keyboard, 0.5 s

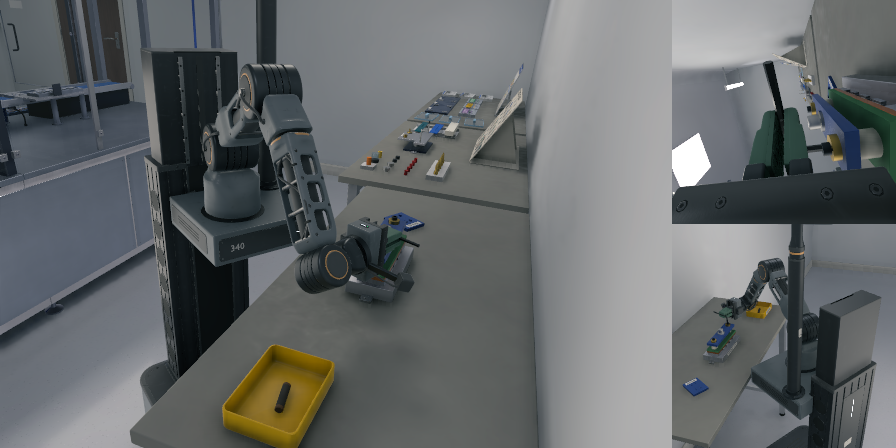R 125 380 796, 66 1 75, -2 100 -1, 6. Base. Camera 520, 2 41 91, 100 -6 0

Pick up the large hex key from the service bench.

> a3 f1 x5
